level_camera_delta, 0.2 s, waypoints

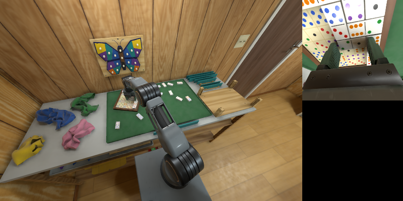R -172 643 602, 0 100 1, 99 0 -12, 63. Base. Camera 689, 0 75 67, 100 0 0

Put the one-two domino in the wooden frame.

R500500500500500500504 B500500500
